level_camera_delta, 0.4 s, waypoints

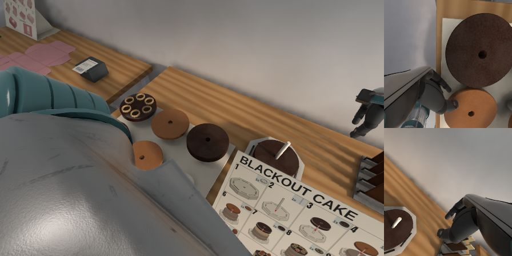R 385 346 276, 1 100 1, 53 -1 85, 17, tips 15 25 125, 15 70 126, 7 43 75. L -258 590 309, 89 39 22, 38 -92 9, 13, tips 15 -27 124, 15 -66 125, 6 -43 74. Base. Head 52 52. Camera 1485, 0 79 61, 100 0 0

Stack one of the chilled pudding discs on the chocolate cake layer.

R500500500500500500501t500501500i500500500m500500500 L533504508500500500501t500500500i500500500m500499500
